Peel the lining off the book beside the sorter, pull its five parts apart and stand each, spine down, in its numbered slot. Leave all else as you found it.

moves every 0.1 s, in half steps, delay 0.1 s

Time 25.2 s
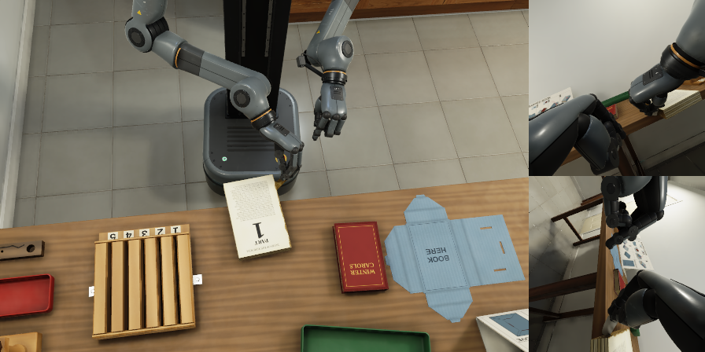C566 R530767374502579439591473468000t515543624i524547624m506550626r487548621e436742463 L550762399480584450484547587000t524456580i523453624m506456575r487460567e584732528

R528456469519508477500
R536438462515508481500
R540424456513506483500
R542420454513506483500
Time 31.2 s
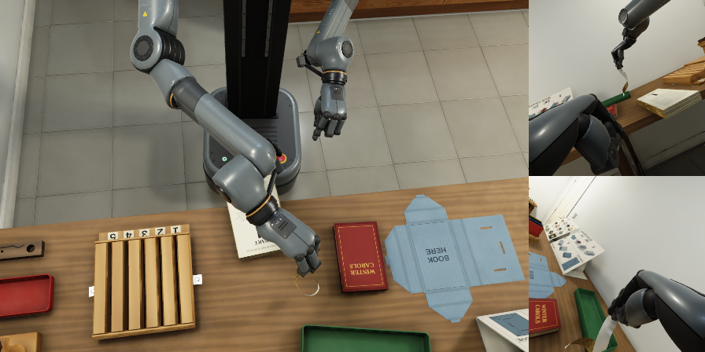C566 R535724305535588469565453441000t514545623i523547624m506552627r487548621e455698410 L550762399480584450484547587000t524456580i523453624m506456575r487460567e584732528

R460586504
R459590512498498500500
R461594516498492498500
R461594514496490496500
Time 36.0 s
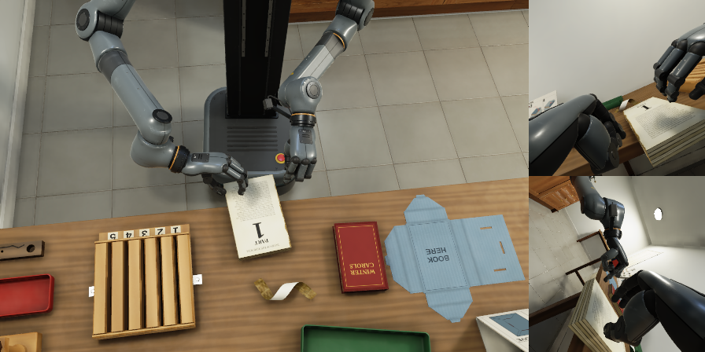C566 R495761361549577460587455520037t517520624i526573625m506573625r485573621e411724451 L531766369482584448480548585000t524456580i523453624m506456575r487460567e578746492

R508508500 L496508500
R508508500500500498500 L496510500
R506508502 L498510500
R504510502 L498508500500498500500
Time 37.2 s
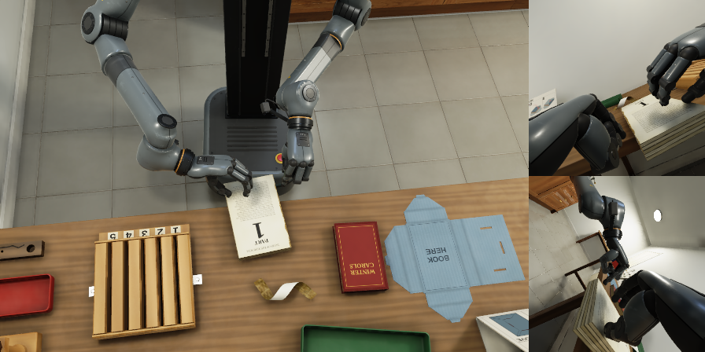C566 R498764361551577460586454521036t517521623i526573625m506573625r485573621e414726450 L530769369482584448479548585000t524456580i523453624m506456575r487460567e576746493

Rt500498500
R498500500 L500504500
R488498497 L496518500e510500492
R476496495 L492530500e519498485
R476504495 L494522498e515498489
R484514495t500501500 L498508500
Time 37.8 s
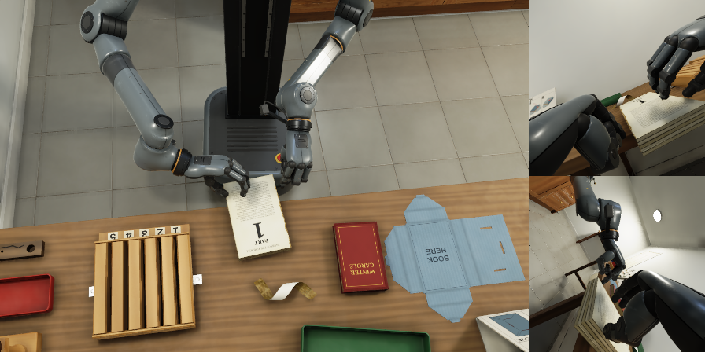C566 R495764361551577460586454521037t517520623i526573625m506573625r485573621e413725451 L529772369482584448479548585000t524456580i523453624m506456575r487460567e578746491

R494518500
R500514500
hold
R500504500
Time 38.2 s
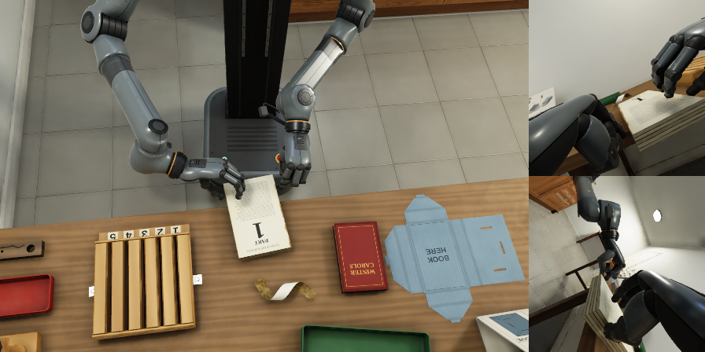C566 R493767360551577460586454521037t517520623i526573625m506573625r485573621e414726451 L529774369482584448479548585000t524456580i523453624m506456575r487460567e578746491

hold
hold
R502498500 L498500500
R506498502 L496500498
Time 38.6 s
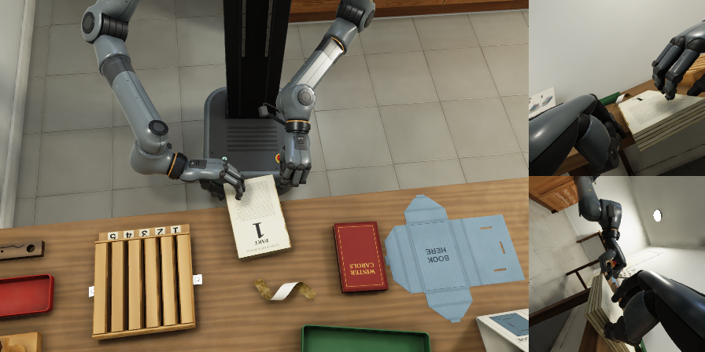C566 R493767360551577460586454521037t517520623i526573625m506573625r485573621e414726451 L529774369482584448479548585000t524456580i523453624m506456575r487460567e578746491

R510500502 L492498498
R510500502 L492498498
R512500503 L490500498
R514500503 L490500500
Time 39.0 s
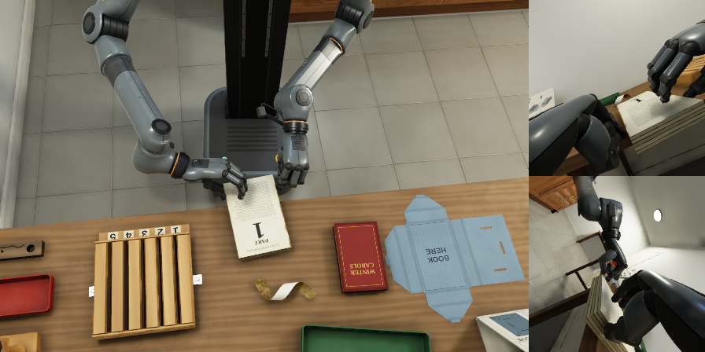C566 R495767361551577460586454521038t516519623i526573625m506573625r485573621e414726451 L527773368482584448479548585000t524456580i523453624m506456575r487460567e577746490

R514500503 L492500500
R500500500 L502500500
Rt502506500
Rt502506500
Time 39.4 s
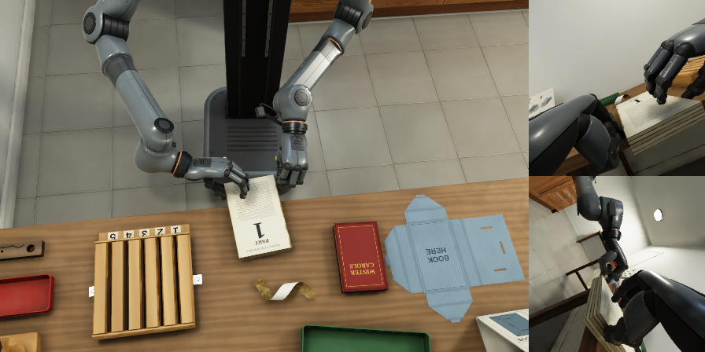C566 R496767361550577460586454521040t516517624i526573625m506573625r485573621e414727451 L527773368482584448479548585000t524456580i523453624m506456575r487460567e577746490

Rt501505500
Rt501505500
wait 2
R504496500502500498500 L498502500
R504492502502500496500t501505499 L496502500
R504486502500500494500 L496500500
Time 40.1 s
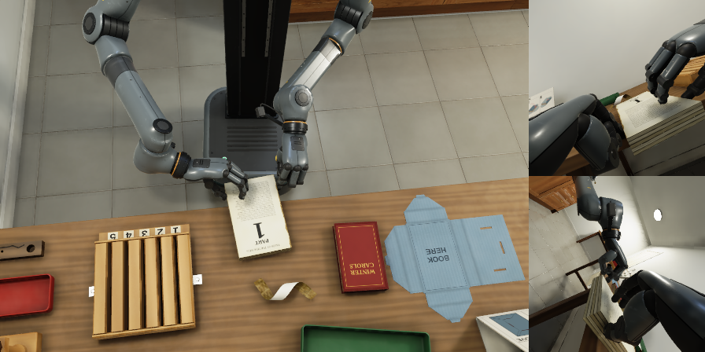C566 R496767361551577461586454520038t517519624i526573625m506573625r485573621e414727451 L527773368482584448479548585000t524456580i523453624m506456575r487460567e577746490

R506480502500500494500t501506499
R506472500502498492500t501507499
R508466502502498490500t502508499
R510462502503500488500
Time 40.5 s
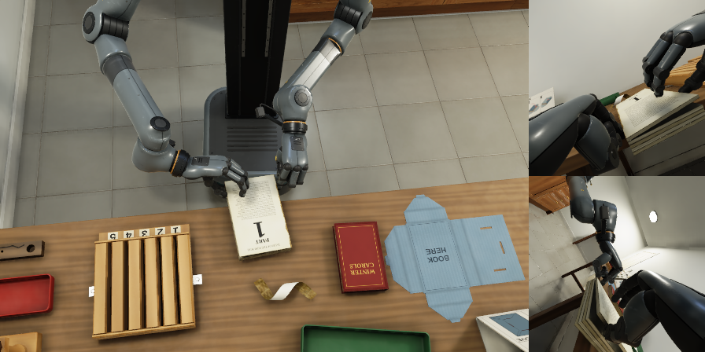C566 R496763361554575461584450520039t516518624i526573625m506573625r485573621e414726451 L527773368483584448479548585000t524456580i523453624m506456575r487460567e577746490

R512462505505500486500t502508499
R518460505505500484500t502508499
R522460505503498484500t502508499
R524462505503498486500t503508499
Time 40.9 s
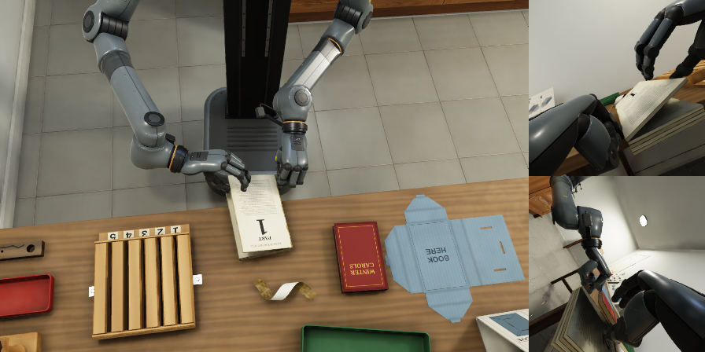C566 R498755361560571463580442518038t516519623i526573625m506573625r485573621e414727452 L527773368483584448479548585000t524456580i523453624m506456575r487460567e577746490

R526468505503500486500
R526472507505500486500
R528478507505498488500t503502501i500498500m500497500r500498500
R534492506500498502500t501501501m500498500r501494500e500494490 L500496504
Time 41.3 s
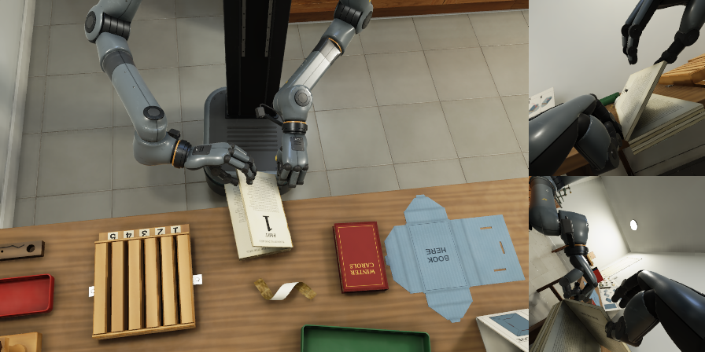C566 R502747362566566464574435517033t517524623i526573625m506573625r485573621e415728452 L527774368482584448479548585000t524456581i523453624m506456575r487460567e577746490

R536506508495500516500t499504499i500495499m500497499 L504494510
R528510507493498522500t499508498i500494499m500497499 L503492518500500498500
R518508505491496520500t500508498i500494499m500496499r500496500 L503492520500500496500
R510506502491494518500t500507499 L503494520500500496500
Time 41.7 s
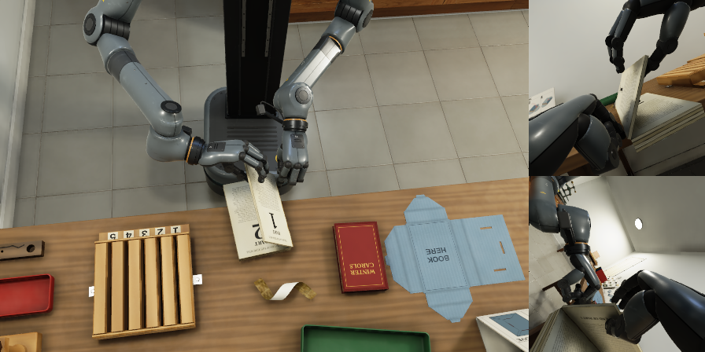C566 R509747364562570464578441519025t517528622i526569624m506570624r486568621e415726449 L527773370483584448479548585000t524456581i523453624m506456575r487460567e577746492

R510506502491494518500t500506499i500496500m500497500r500497500 L501494522500500494500
R514500503493496518500t500506499i500496500m500497500r500498500 L497484530501500488500
R516494503495498518500t501506498i500495499m500496499r500497500 L490474540503500480500
R518490505495500518500t501507498i500495498m500496499r500497500 L484476543503498476500
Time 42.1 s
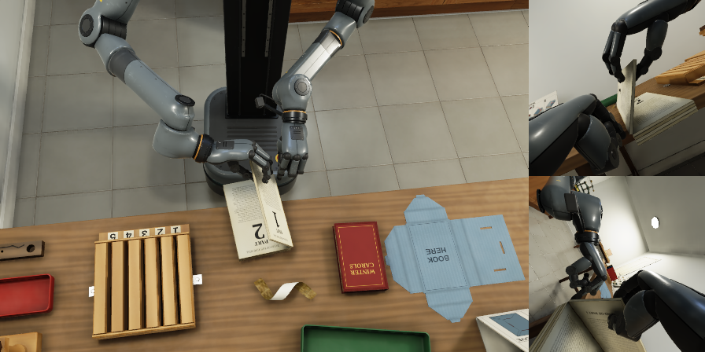C566 R511749364553575461585453526013t517535621i525563624m506566624r486564621e414723446 L527770375487585448482549585000t524456581i523453624m506456575r487460567e578745495

R518492505495500518500t501507498i500495498m500496499r500497500 L476482539501500474500e492502508
R520490505495500520500t500506499i500496499 L469490529503500470500e495504484
R522490505495500522500t500506498i500496499m500498500 L463492516504500468500e496506460
R526492505495500524500t501507498i500494499m500497500r500498500 L460496506504500466500e493506446
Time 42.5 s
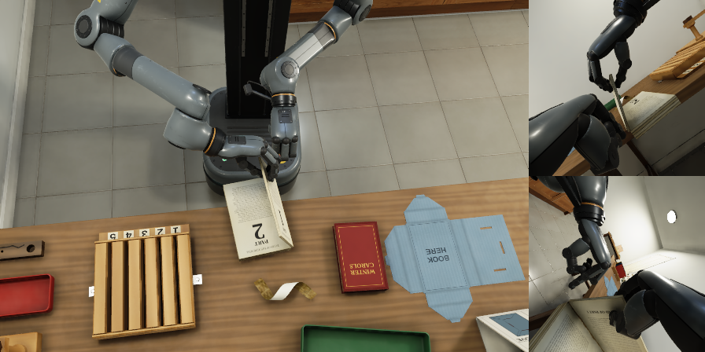C566 R514747365543581459590467528004t518540620i525560623m506562623r486561621e414719441 L523766383504587450492550586000t524456581i523453624m506456575r487460567e577745496

R528492507495500526500t501508497i499492498m500497500 L462498498504500468500e487504437
R530492507493500530500t501509497i499491498m500497500r500498500 L464498490503500470500e485502433
R532494508492500532500t501511496i499490497m500496499r500497500 L471500485503500472500e485500433
R536496508492500532500t501513495i499490497m500496499 L481500477503500476500e485498445
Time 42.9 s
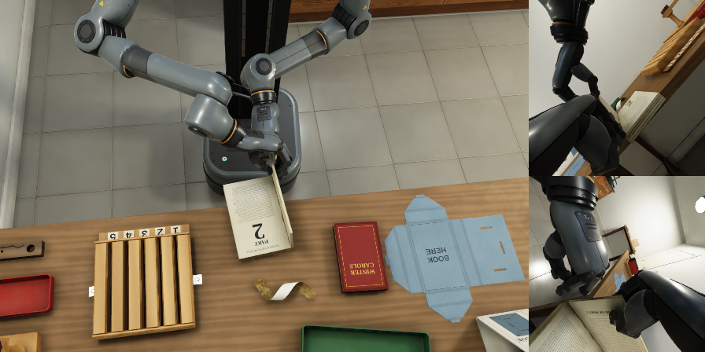C566 R520746366526586455595486529002t518541620i525559623m506560623r486559621e417716434 L516766383525584452503549587000t524456581i523453624m506456575r487460567e574746484

R540498508492500534500t502515494i499489496m500496498r500497500 L491500470501500480500
R540502508490500536500t502516494i499488496m500496499r500496498 L504500458497502484500
R538502510490500536500t502517493i499487495m500495498r500496498 L511500446491504488500
R534504510492500534500t502518492i499486495r500496498 L515504437486506491500
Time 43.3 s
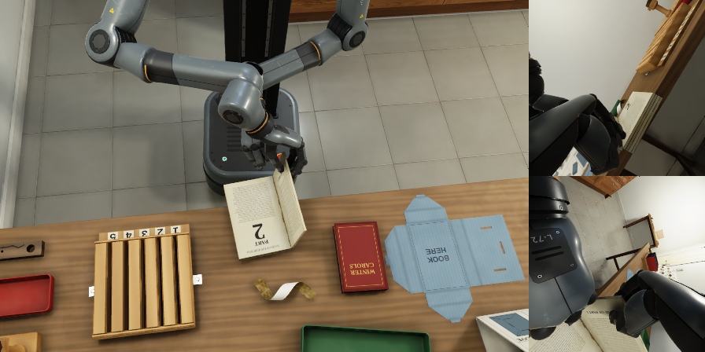C566 R527746368504586450595512529001t518541621i525558624m506559623r486558621e426713425 L514765377538579452511548587000t524456581i523453624m506456575r487460567e571746474

R530504507493500530500t502520491i499485494m500494498r500497499 L517508433486508493500
R524504507495500522500t503521490 L517510429488508497500
R516502505495500516500t503522490i499484494m500493498 L518512427492504500500
R508500504t503524489i499483493m500493497 L510514452
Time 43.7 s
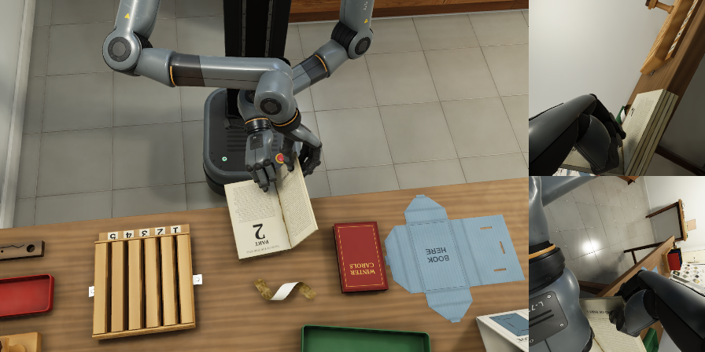C566 R532747369486583446590534528000t518541621i525558624m506558624r487557621e437709418 L518767362539572443518555582000t524456581i523453624m506456575r487460567e574743465

L503518484
R500498502500500500500t503526487i498481492m500492496r500497499 L502516502
R502498500 L502514506
R502498498t504528485i498480491m500491496 L504518506
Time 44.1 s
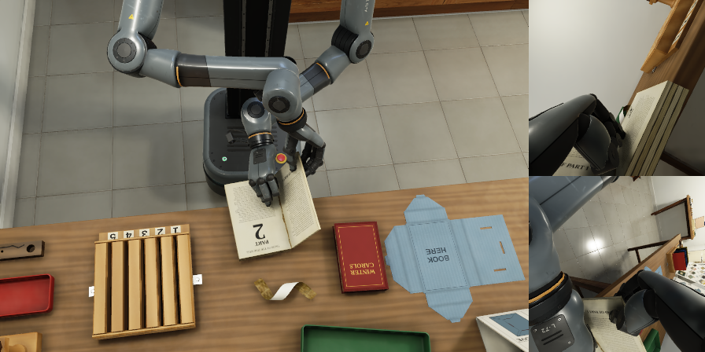C566 R533747369483581445589537527000t518541621i525558624m506558624r487557621e439709417 L519770355539571442518556581000t524456581i524452624m506456575r487460567e573742461

R502498496 L504520504
L504522504
L504522502
Rt504529484i498479490r500496499
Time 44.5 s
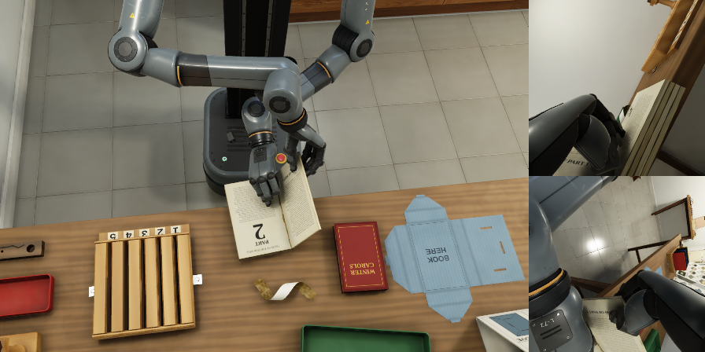C566 R533747369482581445589538527000t518542621i524558624m506558624r487557621e439709417 L519770356539571441518557580000t524456580i524449625m506456575r487460567e574742462

Li500506498
hold
Li499507498
Li499508497
L504528500i499509497
L504536500
R502496492 L504538498
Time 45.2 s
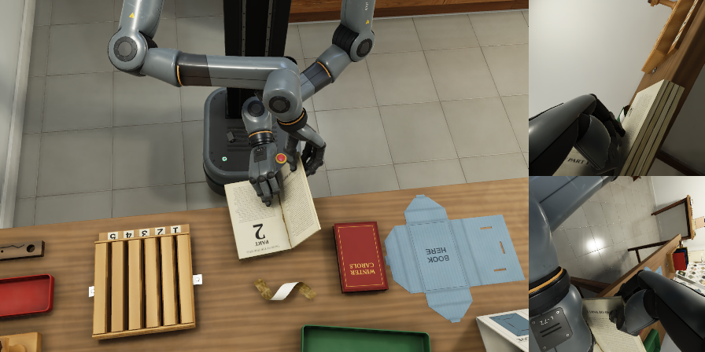C566 R533747369483581445589538527000t518542621i524558624m506558624r487557621e439709417 L519770357539570440518558579000t524456580i524448625m506456575r487460567e574742462

R507494486 Li499512496
R507490482
R509488480 Li499513495
R511488481502500500500 Li499514495
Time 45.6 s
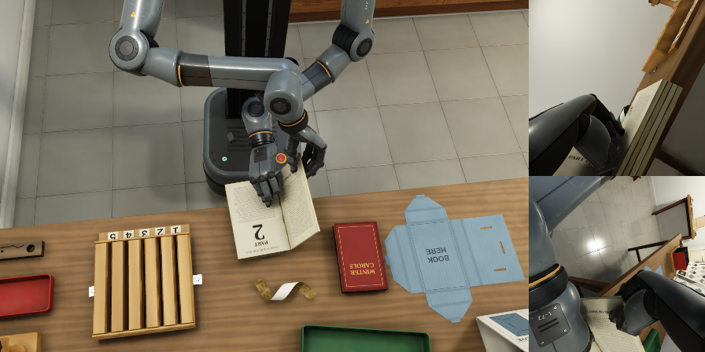C566 R534747368482582445588538527000t518542621i525558624m506557624r487556621e440708416 L520770356539570439518559579000t524456580i524447626m506456575r487460567e574742462

R511486483502502500500 Li499515494
R511484481504502500500 Li499516494
R505494486510504502500 Li499517493
R502492492510504502500
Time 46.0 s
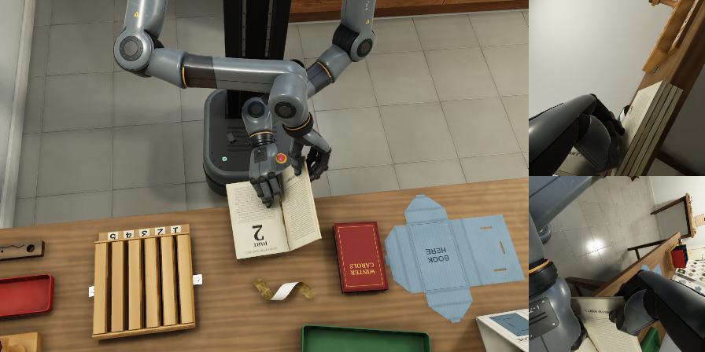C566 R536744365481583448589538527000t518541621i524558624m506557624r487557621e443706415 L520771356539570439518559579000t524456580i524445626m506456575r487460567e574742461

R504488496510504502500 L502534500i498519492
R506486502510504500500 Li498520491
R508484508508502500500 Li498521491
R507482512504502500500 Li498521491
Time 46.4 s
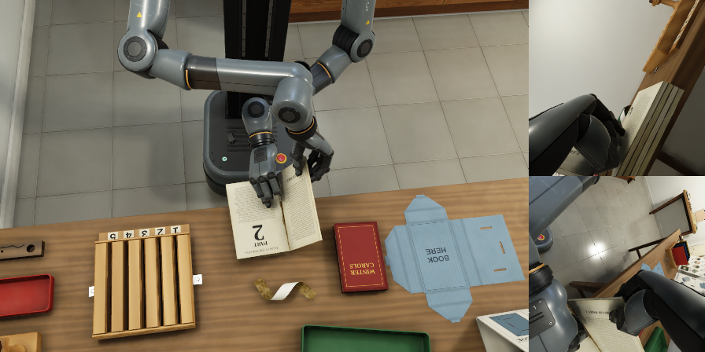C566 R536743365478586454589537527000t517541622i524557624m506558624r487557621e446704413 L519770356538569439518559579000t524456580i524447626m506456575r487460567e574742461

R503484512502502500500 Li498521490
R500494504
R498498498 Li498524489
Li498524489
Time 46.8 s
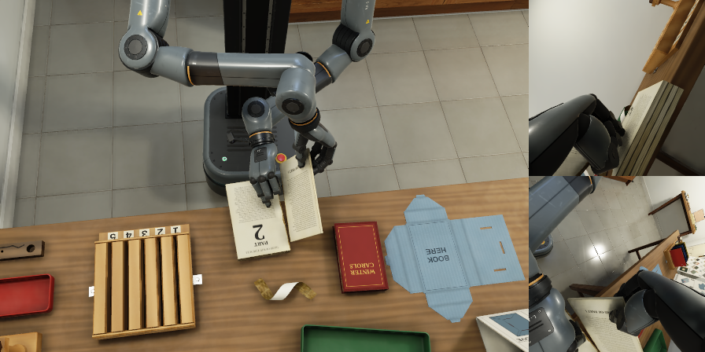C566 R537739368478587455589537527000t517541622i524558624m506557624r487557621e447703413 L519770356539569439518559579000t524456580i524447626m506456575r487460567e574742461

R498502496 Li498524489
Li498525488
Rt506530483m500490495r500497499 Li498527487
Li498527486
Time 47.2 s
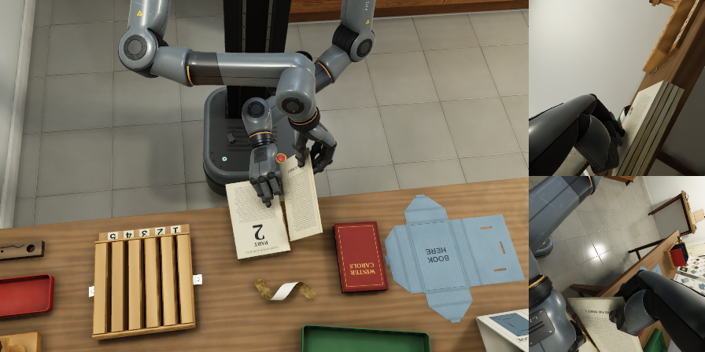C566 R537739368478587455589537527000t517541622i524558624m506557624r487557621e447703413 L520770356539569439518559579000t524456580i524448625m506456575r487460567e574742461

Li498528485
R500502494 Li498528485
R498504492 Li498528484
R498504492 Li498529484
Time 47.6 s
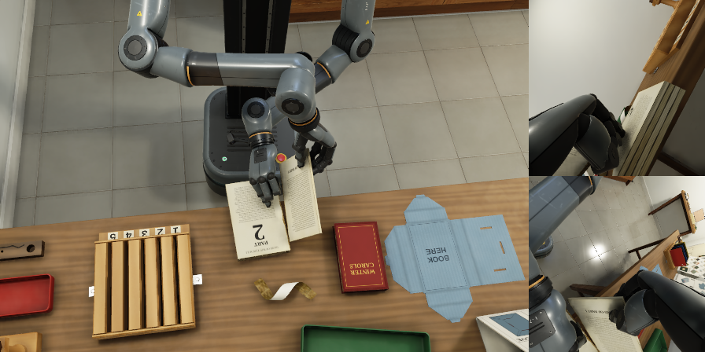C566 R537739368478587455589537527000t518541621i524558624m506557624r487557621e447703413 L519770356539569439518559579000t524456580i524450625m506456575r487460567e574742461

Li498529483
Li498530483
Li498530482
R498500494 L504536506i498531482
R488482495498500492500 L500514506e506500502
R476462497497498484500 L498490508i498532481e506500502
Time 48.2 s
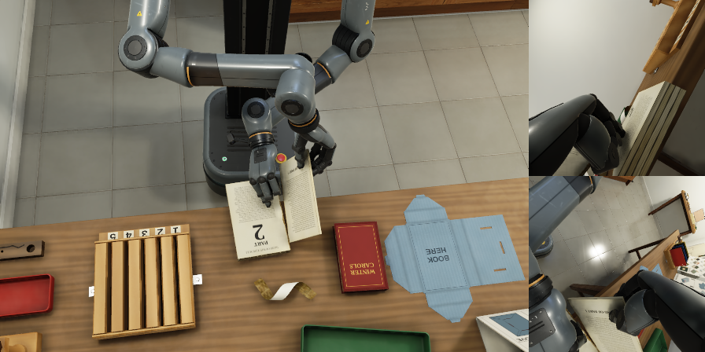C566 R537740367478587455589537527000t518541621i524558624m506557624r487557621e447703413 L519770356538569439518559579000t524456580i524450625m506456575r487460567e574742461

R458450496493496474500 L497480522510500502500e512500509
R444446493492496468500 L494476540508498508500i498522484e513504519
R431460487492498468500 L493478554507498512500t500498499i500502499
R423478474491498470500 L495488562509496516500i500494503
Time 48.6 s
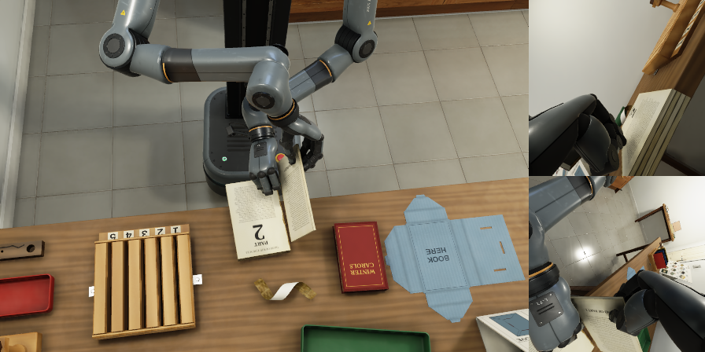C566 R530730366495587452594521528000t518541622i524558624m506557624r487557621e434706417 L518766360536574443516555582000t523459581i522466617m506456575r487460567e576743463

R416494452495498478500i498478490r500500501 L495490564509496516500i501492504
R411502436497498488500t503530484m500493497r500496498 L495492562507496516500i501492504
R423506438496498494500 L500494548505496514500t500499499i501493503
R440506453498500496500t500530483i498476489m500499499r500495498 L504496534503498512500
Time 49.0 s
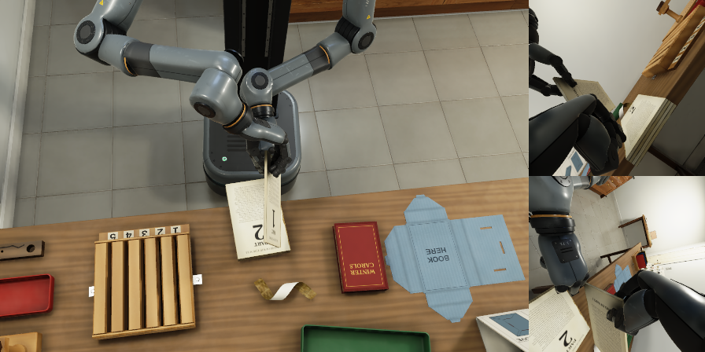C566 R513727357511585449596505528000t522541622i525559625m506552622r487554621e419707426 L517764373528581448508552585000t523457581i523458622m506456575r487460567e577745473

R454502462498500498500i498477489m500494496r500498500 L503498528503500512500
R454502462498500498500 L503498528503498512500i500499501
R454502462498500498500 L509500522501498512500
R452502464498500498500t502529484m500493497r500496498 L513500515499500516500i500499500
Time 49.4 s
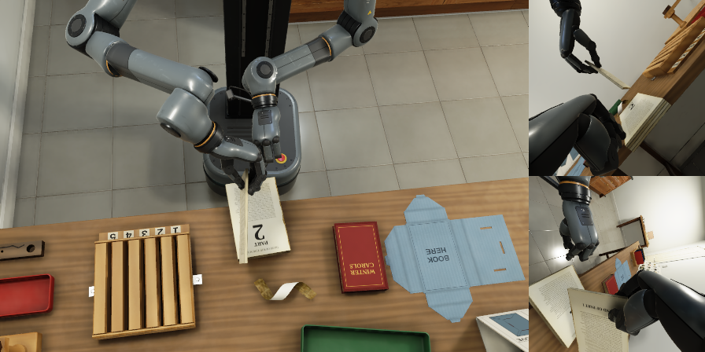C566 R501728347514584448596502529000t519542621i525559625m506556623r487554621e416706427 L517763380521585451502550587000t523457581i523454624m506456575r487460567e578746479

R454502464498500496500 L518500509499500518500
R454502464 L520502509499500518500i500501500e529492519
R454502464498500498500 L522502509499500518500i500502500e531492520
R454500462498500496500 L522500509499500518500i500501500
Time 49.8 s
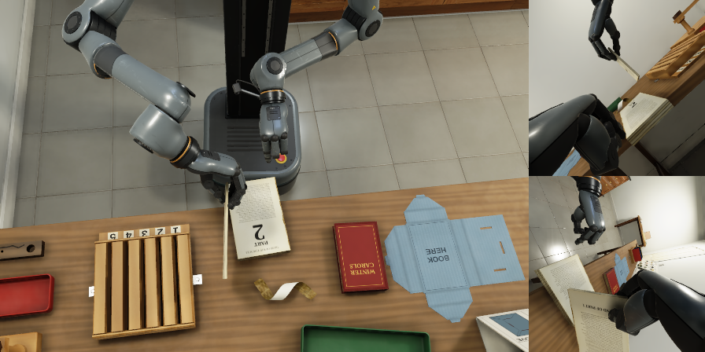C566 R491728340516583447596500529000t519542621i525559625m506556624r487553620e414705427 L520763383511586451496550587000t523456581i524453624m506456575r487460567e583745484

R454502464 L522502509499500520500
R452502464498500496500 L520500507497500518500
R436510461494500496500 L514500505497500512500
R418520458490500496500
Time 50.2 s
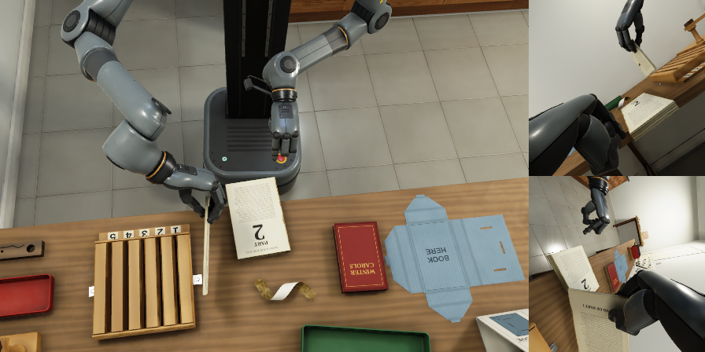C566 R481729331519583447596497529000t519542621i525559625m506556624r487553620e415703426 L524763385499586450489550586000t523456581i523453624m506456575r487460567e589743489

R417534470488500495500t501529484r500497499
R433538487486500497500
R462526500490500500500
hold
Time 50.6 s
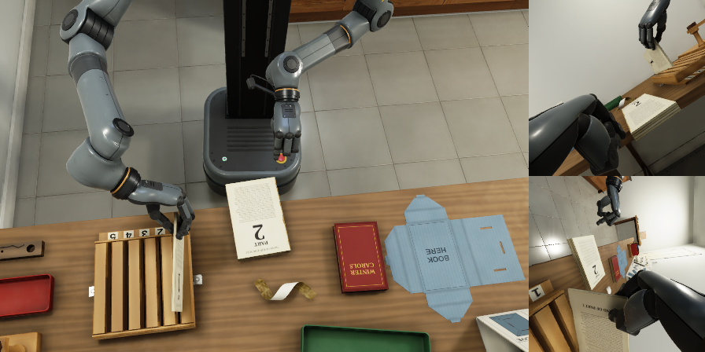C566 R465735325521577440595496530000t519542621i525559625m506556624r487554621e413705429 L525764385497586449488550586000t523456581i523453624m506456575r487460567e590743490

R502498502
hold
hold
hold
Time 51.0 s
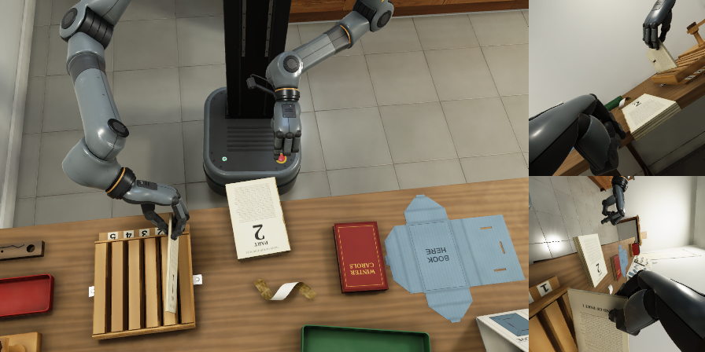C566 R464736325521576439595497530000t519542621i525559625m506556624r487554621e412705430 L525764385497586449488550586000t523456581i523453624m506456575r487460567e590743490

R500498502
R502496506
hold
hold
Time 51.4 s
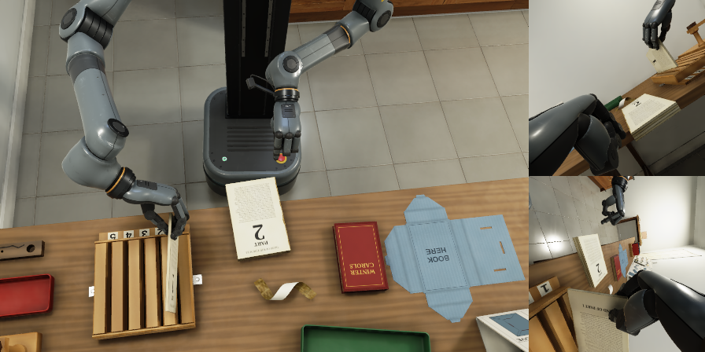C566 R464736325521576439595497530000t519542621i525559625m506556624r487554621e412705430 L525764385497586449488550586000t523456581i523453624m506456575r487460567e590743490

hold
R496498500488494499500
R492496500476490497500
R488496499472488497500
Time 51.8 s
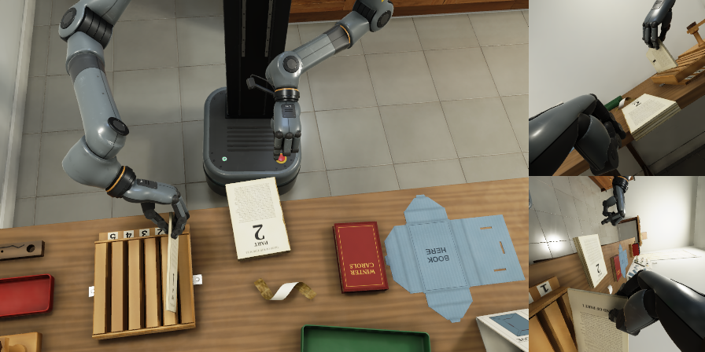C566 R464736325522574437595498532000t519542621i525559625m506556624r487554621e411706431 L525764385497586449488550586000t523456581i523453624m506456575r487460567e590743490

R490496500474488499500
R494498500484492499500
hold
hold
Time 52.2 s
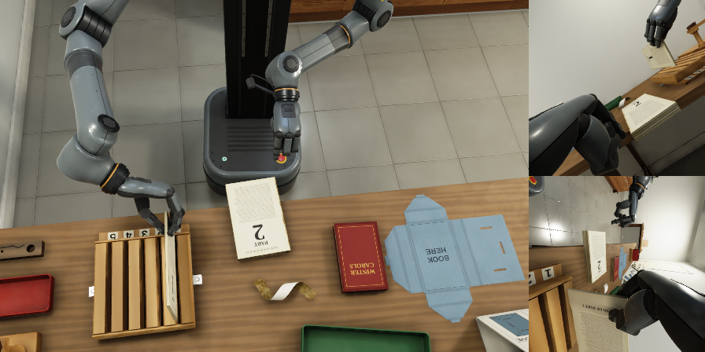C566 R462735325529563427592502539000t519542621i525559625m506556624r487554621e410709434 L525764385497586449488550586000t523456581i523453624m506456575r487460567e590743490

hold
hold
hold
R500502502t500529484i498476488r500497499
R500506502
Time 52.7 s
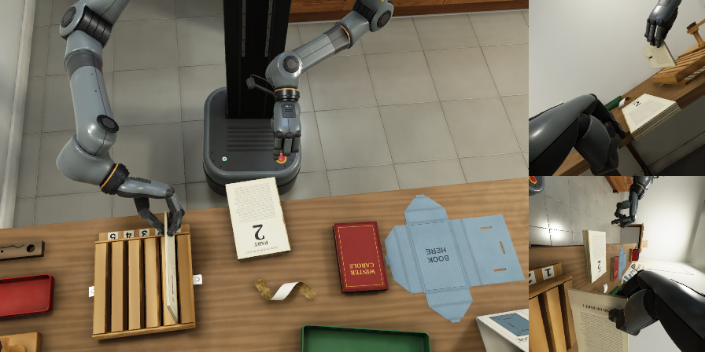C566 R462735325529563427592502539000t519542621i525559625m506556624r487554621e410709434 L525764385497586449488550586000t523456581i523453624m506456575r487460567e590743490

R500508504
R500510504
R498510504e496500506
R498510502e496498504
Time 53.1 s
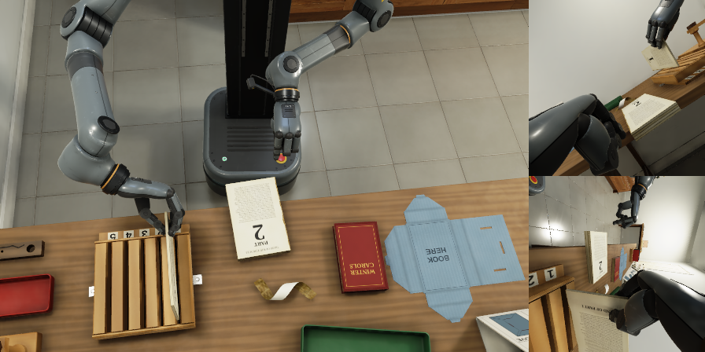C566 R462737325529562427592502539000t518542621i525558624m506557624r487555621e410709435 L525764385497586449488550586000t523456581i523453624m506456575r487460567e590743490

R500510502
R500512502
R500512502
R500510504498500498500
